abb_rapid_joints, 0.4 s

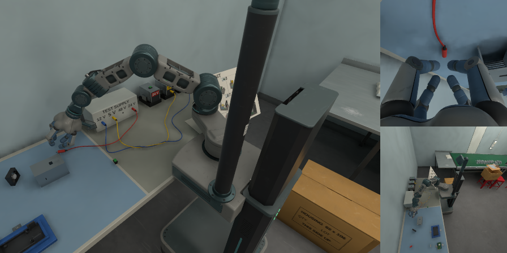R joints 23 -69 55 72 -8 17 -53, 624 419 66, 30 50 -81, -31 85 42, 28, tips 0 -24 158, 24 0 158, 0 24 157, -24 0 158. Torso joints 591. Base. Camera -248 555 735, 51 -59 -63, -73 -68 5
MoveAbsJ [23.4,-68.7,55.5,71.8,-8.5,17.4,-53.5], vmax, fine, tool0;
g_MoveTo 28.4;
Set_thumb [0.0,-23.7,157.5];
Set_index [24.2,0.0,157.9];
Set_middle [0.0,23.6,157.3];
Set_ring [-23.8,0.0,157.6];
Set_torso [591.1];
Set_base [0.0,0.0,0.0];

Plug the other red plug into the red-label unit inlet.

MoveAbsJ [23.3,-68.6,56.2,71.7,-8.5,16.6,-53.6], vmax, fine, tool0;
g_MoveTo 28.3;
Set_thumb [0.0,-24.1,158.0];
Set_index [24.0,0.0,157.9];
Set_middle [0.0,24.2,157.6];
Set_ring [-24.1,0.0,157.6];
Set_base [-0.1,0.0,0.0];
